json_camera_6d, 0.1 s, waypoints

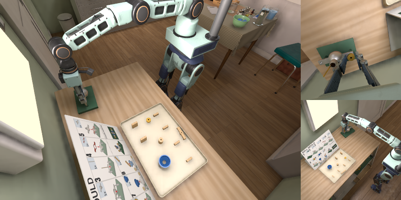R -361 -15 738, -9 63 77, 42 72 -55, 34. Base. Camera 695, 3 -59 -80
{"arm": {"position": [-0.361, -0.015, 0.738], "rotation": [0.904, -0.275, 0.328, 0.420, 0.723, -0.549], "gripper": 0.034}, "base": [0.000, 0.000, 0.000]}

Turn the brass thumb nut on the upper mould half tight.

{"arm": {"position": [-0.361, -0.014, 0.737], "rotation": [0.902, -0.273, 0.334, 0.421, 0.725, -0.545], "gripper": 0.034}, "base": [0.000, 0.000, 0.000]}
